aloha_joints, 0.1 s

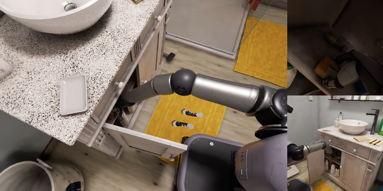R joints 90 11 16 52 19 3 -24, 669 -147 16, 10 20 -97, 99 -15 7, 43, tips 13 10 105, 20 65 105, 5 65 105, -8 34 53. Torso joints 443. Camera 400 91 881, 12 -39 -91, -97 -25 -2
[1.562, 0.184, 0.286, 0.911, 0.336, 0.056, -0.423, 0.53, 0.013, 0.010, 0.105, 0.020, 0.065, 0.105, 0.005, 0.065, 0.105, -0.008, 0.034, 0.053, 0.443]

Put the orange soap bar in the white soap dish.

[1.562, 0.184, 0.286, 0.911, 0.336, 0.056, -0.423, 0.34, 0.014, 0.027, 0.103, 0.019, 0.055, 0.103, 0.005, 0.056, 0.103, -0.008, 0.034, 0.051, 0.443]
